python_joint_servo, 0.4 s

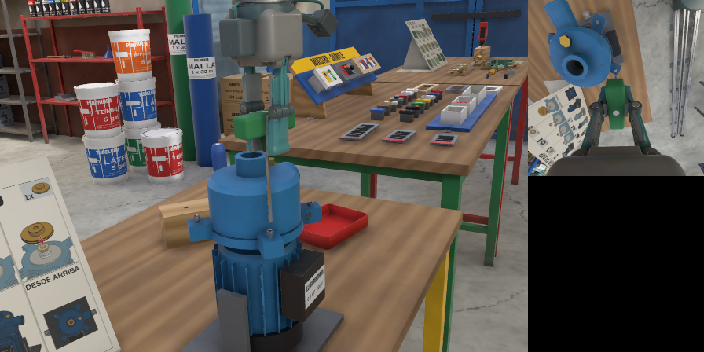R joints -17 104 154 154 2 -104 -57, 765 220 319, 0 3 -100, -96 28 1, 20. Torso joints 613. Base. Camera 490 680 451, 50 -81 -31, -86 -51 -5
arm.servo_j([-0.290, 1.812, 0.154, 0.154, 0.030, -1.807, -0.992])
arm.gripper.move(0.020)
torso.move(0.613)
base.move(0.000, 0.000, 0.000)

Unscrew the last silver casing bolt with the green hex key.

arm.servo_j([-0.260, 1.832, 0.139, 0.139, 0.018, -1.808, -0.252])
arm.gripper.move(0.011)
